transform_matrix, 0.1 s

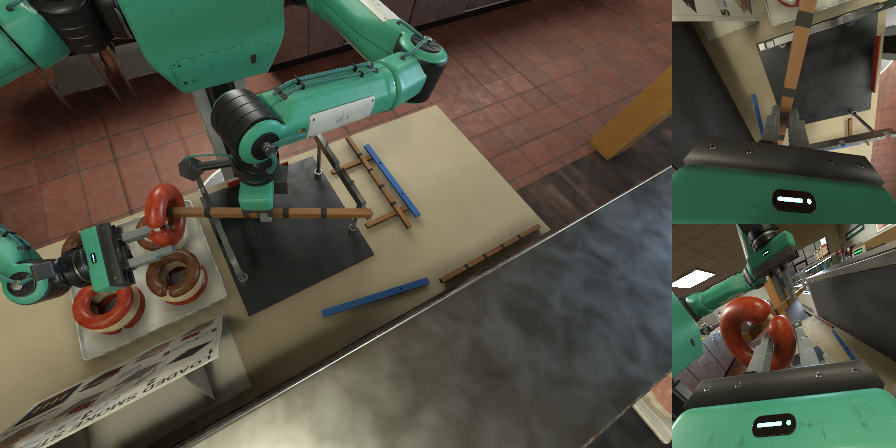R 534 -246 311, 9 99 9, 97 -7 -24, 33. L 572 -63 340, 0 -1 -100, -91 42 0, 13. Base. Camera 885 -121 864, -39 27 -88, 45 89 7
right matrix: 0.232 0.968 0.094 0.534 -0.108 -0.071 0.992 -0.246 0.967 -0.240 0.088 0.311; gripper: 0.033
left matrix: -0.419 -0.908 0.002 0.572 -0.908 0.419 -0.006 -0.063 0.005 -0.004 -1.000 0.340; gripper: 0.013
base: 0.000 0.000 0.000

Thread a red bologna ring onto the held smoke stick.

right matrix: 0.234 0.967 0.097 0.552 -0.110 -0.072 0.991 -0.207 0.966 -0.242 0.089 0.311; gripper: 0.000
left matrix: -0.419 -0.908 0.002 0.571 -0.908 0.419 -0.007 -0.062 0.005 -0.004 -1.000 0.341; gripper: 0.000
